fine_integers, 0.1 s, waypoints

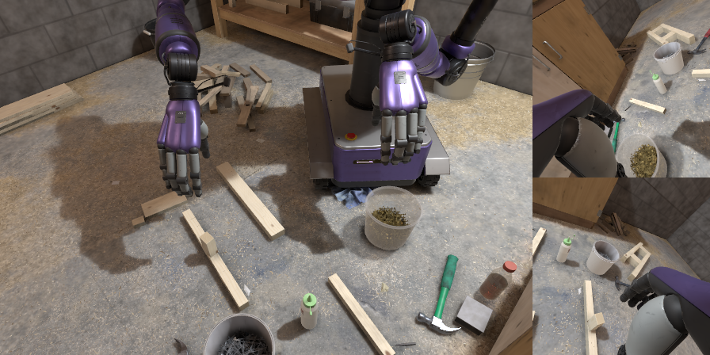R 522 -667 349, -1 0 -100, 100 -4 -1, 158, tips 26 -10 217, 37 173 220, 7 175 219, -22 176 213, -49 175 183. L 455 -58 404, 0 0 -100, -100 0 0, 168, tips 26 18 216, 37 -182 218, 7 -183 219, -22 -184 213, -49 -181 180. Camera 1336 -366 1103, -71 -7 -70, -3 100 -7
52180,-66662,34857,-22650,-21718,118,15788,2640,-1007,21735,3676,17280,21953,699,17522,21923,-2185,17566,21280,-4915,17512,18298,45497,-5830,40373,22192,-22199,-30,16800,2631,1847,21621,3685,-18234,21832,697,-18292,21926,-2192,-18385,21279,-4913,-18074,18003

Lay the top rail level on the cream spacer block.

49939,-65211,31963,-23918,-20458,25,13675,2640,293,21735,3676,16081,21953,699,16322,21923,-2185,16366,21280,-4912,17171,18505,45455,-5831,40354,22205,-22205,-8,16800,2631,1847,21621,3685,-18234,21832,697,-18292,21926,-2192,-18385,21279,-4913,-18074,18003
